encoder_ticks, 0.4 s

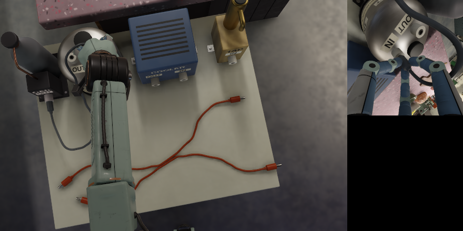R joints 1 39 66 21 38 -30, 728 36 224, 50 20 -84, 82 19 54, 13, tips 0 -15 145, 14 8 146, -11 6 145. Torso joints 251. Base. Camera 419 -118 1096, 12 -2 -99, -17 -99 0
2064,2487,2799,2288,2476,1712,13,0,-15,145,14,8,146,-11,6,145,251,0,0,2048

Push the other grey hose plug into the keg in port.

2073,2503,2808,2342,2458,1667,20,0,10,129,-19,-11,119,20,-12,118,250,0,0,2048
